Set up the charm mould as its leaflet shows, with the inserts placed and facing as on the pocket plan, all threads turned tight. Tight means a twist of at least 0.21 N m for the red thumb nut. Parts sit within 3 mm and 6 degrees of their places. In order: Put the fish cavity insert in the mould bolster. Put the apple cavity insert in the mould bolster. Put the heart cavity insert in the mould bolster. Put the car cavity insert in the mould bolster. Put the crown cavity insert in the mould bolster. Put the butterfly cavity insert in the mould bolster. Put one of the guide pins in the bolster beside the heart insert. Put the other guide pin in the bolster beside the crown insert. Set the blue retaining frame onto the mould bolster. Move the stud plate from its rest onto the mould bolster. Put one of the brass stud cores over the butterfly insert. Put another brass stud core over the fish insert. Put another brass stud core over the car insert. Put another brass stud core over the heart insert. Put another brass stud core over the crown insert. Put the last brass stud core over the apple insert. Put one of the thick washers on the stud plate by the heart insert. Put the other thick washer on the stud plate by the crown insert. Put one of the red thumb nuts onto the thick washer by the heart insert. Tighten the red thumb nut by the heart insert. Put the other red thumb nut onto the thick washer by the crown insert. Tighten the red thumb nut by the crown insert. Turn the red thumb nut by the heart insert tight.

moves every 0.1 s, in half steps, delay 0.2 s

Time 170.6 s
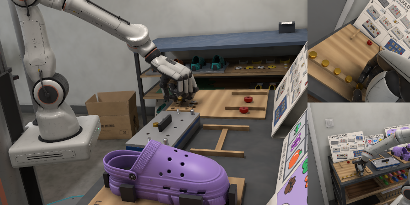C519 R515604551499600501594501466004t525548654i526585657m509561605r486558593l470555585e394488549

Rt501508495i501490494m500500497r500500496l501501497
Rt502515492i503485491m500500495l501501496
Rt502517492i503484491r500500496l501501496
R498496499i503484492m500500495r500500496l501501496
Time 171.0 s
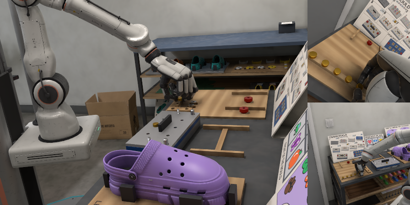C519 R515604551499600501594501466001t525550653i526582656m509562603r486557591l470556582e394488549

R498480499m500500496r500500496
R498460499m500500496r500501496l500501497
R499436492m500500496r500501496l500501497
R499424479500504500500i503484491m500500496r499501496l500501497
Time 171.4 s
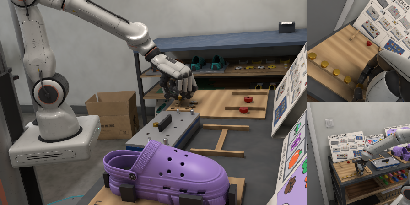C519 R515602551499600501594501466000t524551653i526582656m509562598r486557587l470557578e393488549

R496442461500520500500m500500496r499501496l500501497
R492472443502538501500m500500496r499501496l500501497
R491492421500550503500
R491498406499556502500m500502498r500502498l500501498
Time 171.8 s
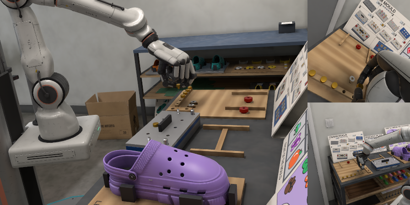C519 R514589546500600501590501456000t524551653i526582656m509562593r486558582l469559575e386489548

R489502399497558500500
R489500399497558500500
R489500399497560503500
R489500399497558503500
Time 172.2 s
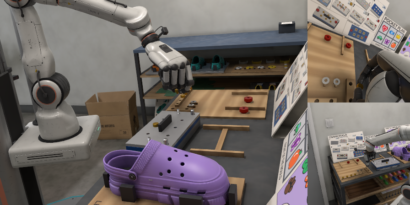C519 R512589526500600502565502424001t524551653i526582656m509563590r486560580l469560572e389488549

R488502398496558502500
R488502398496558502500
R489502399496558502500
R489500399496558502500
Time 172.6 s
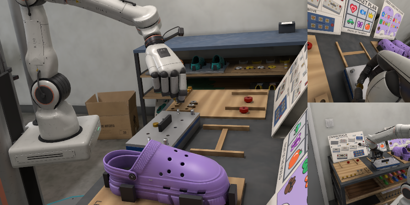C519 R509589502500600503522503402001t524551653i526582656m509564590r486560580l469560572e401488548

R488500403496556502500
R490502407496554502500
R490510423496544502500
R493518445497532500500
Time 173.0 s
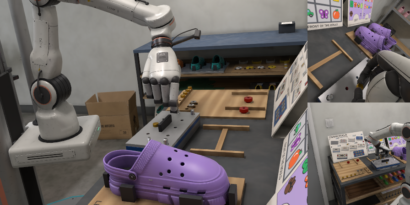C519 R507588483501600502485502401001t524551653i526582656m509564590r486560580l469560572e411489545

R497528469497518500500
R499534489
R498524499
hold
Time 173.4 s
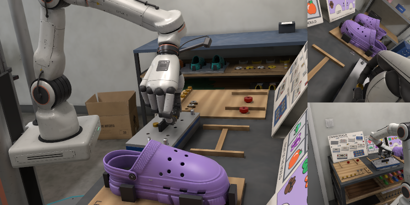C519 R506594473500600501465501406001t524551653i526582656m509564590r486560580l469560572e422492540

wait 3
R499498502
hold
hold
R497498500
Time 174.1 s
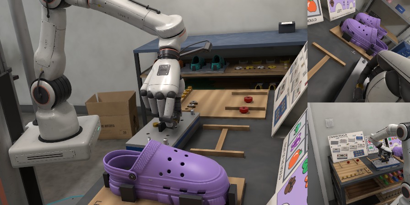C519 R506595473500600501465501406001t524551653i526582656m509564590r486560580l469560572e422492540

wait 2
R500500500499500502500
R502502501496500502500
R502504501496500502500
R499504502496500502500
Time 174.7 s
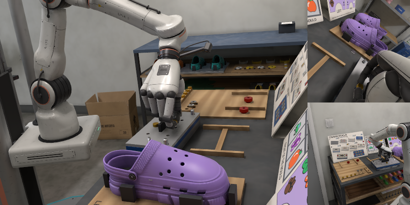C519 R506595473500600500465500406001t524551653i526582656m509564590r486560580l469560572e422492540

R499504502
R500506500
hold
hold
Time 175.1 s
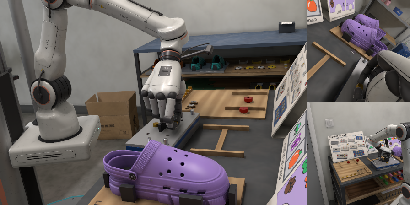C519 R506597474499600498465497406001t524551653i526582656m509564590r486560580l469560572e423493540

hold
Rt502508497i502491496
Rt500499500i500499500
Ri500501500
Rt500499500i500502500
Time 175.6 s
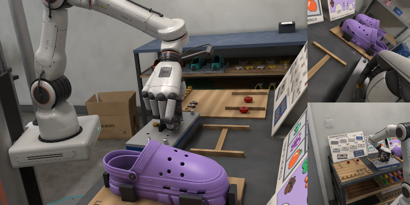C519 R506597473499600498465497406001t524550653i526582656m509564590r486560580l469560572e424493539

Rt500499499i500502499
Rt500498500i500502500
Rt500493500i499507500m500499506r500500504l501497503
Rt500494501m500498510r500498505l500498504
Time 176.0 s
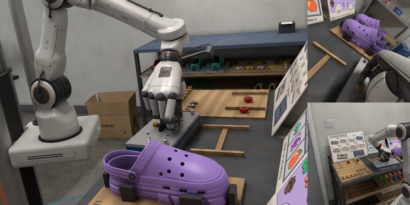C519 R506597473499600498465497406005t524548653i526585656m509564590r486560580l469560572e424493539

Rt500496501m500498511r500496506l501497508
Rm500500508r500498508l501499505
Ri499501501m500500505r500500506l501499503
Rm500500503r500500506l500500502
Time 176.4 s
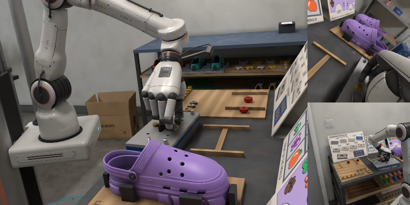C519 R506597473499600498465497406013t524542654i525591656m509561599r486558585l469557577e424493539

R499488502m500500502l500500502
R499472502r500500503l500500502
R500460510500494500500l501500502
R502458530500484500500i500499499m500500501r500500501l501500502
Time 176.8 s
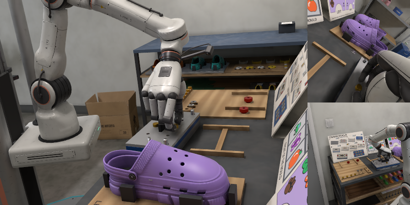C519 R506596473499600498465497406014t524542654i524592657m509561604r486557592l469556581e423493540

R506468556500472500500
R510484583502458501500l500499502
R511498601502448501500
R513500608503444500500
